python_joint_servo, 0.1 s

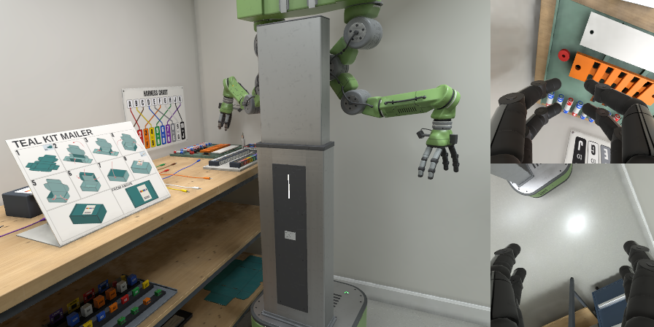R joints 98 -48 72 74 138 122 67, 40 -478 37, 0 0 -100, 89 -46 0, 126, tips 18 -74 147, 18 74 147, -18 74 147, -18 -74 147. L joints 58 8 38 70 36 -122 4, 338 665 135, 6 30 -95, -92 -35 -17, 28, tips 18 22 146, 18 -22 147, -18 -22 146, -18 22 147. Torso joints 806. Base. Camera -1335 -569 370, 82 54 -22, 54 -84 -5
right.servo_j([1.714, -0.829, 1.251, 1.293, 2.408, 2.127, 1.177])
right.gripper.move(0.126)
right.move_thumb(0.018, -0.074, 0.147)
right.move_index(0.018, 0.074, 0.147)
right.move_middle(-0.018, 0.074, 0.147)
right.move_ring(-0.018, -0.074, 0.147)
left.servo_j([1.016, 0.139, 0.659, 1.224, 0.629, -2.136, 0.073])
left.gripper.move(0.028)
left.move_thumb(0.018, 0.022, 0.146)
left.move_index(0.018, -0.022, 0.147)
left.move_middle(-0.018, -0.022, 0.146)
left.move_ring(-0.018, 0.022, 0.147)
torso.move(0.806)
base.move(0.000, 0.000, 0.000)

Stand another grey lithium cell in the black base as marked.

right.servo_j([1.714, -0.830, 1.251, 1.294, 2.408, 2.127, 1.177])
left.servo_j([0.999, 0.204, 0.546, 1.223, 0.405, -1.926, -0.124])
left.move_thumb(0.018, 0.022, 0.147)
left.move_middle(-0.018, -0.021, 0.146)
